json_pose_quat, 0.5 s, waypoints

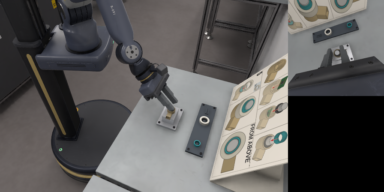R 450 -350 77, 64 -23 -73, -35 -94 0, 25. Camera 392 -854 633, -5 69 -72, 100 6 -1
{"arm": {"position": [0.450, -0.350, 0.077], "rotation": [0.063, 0.916, -0.166, 0.360], "gripper": 0.025}}

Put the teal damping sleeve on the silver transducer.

{"arm": {"position": [0.501, -0.420, 0.076], "rotation": [0.065, 0.915, -0.165, 0.361], "gripper": 0.033}}
